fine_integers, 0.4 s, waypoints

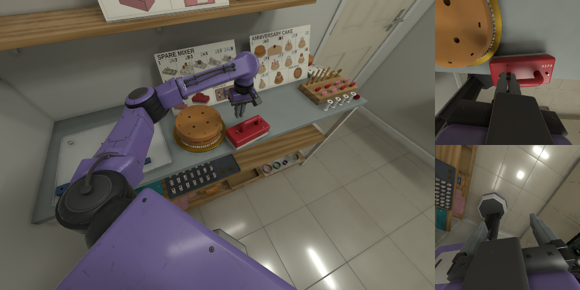R 341 -320 375, 0 0 -100, 0 -100 0, 94. L 585 213 147, 0 0 -100, 73 -68 0, 8. Base. Head 31 55. Camera 112 37 624, 49 29 -82, 52 -86 0
34131,-31958,37496,-31411,6,0,9400,58515,21347,14656,-28807,-12471,-1,767,0,0,0,5415,9622

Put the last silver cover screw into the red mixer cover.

34130,-31930,37497,-31413,10,-3,9400,58474,21425,10346,-28809,-12478,11,0,112,0,-8,5393,9617
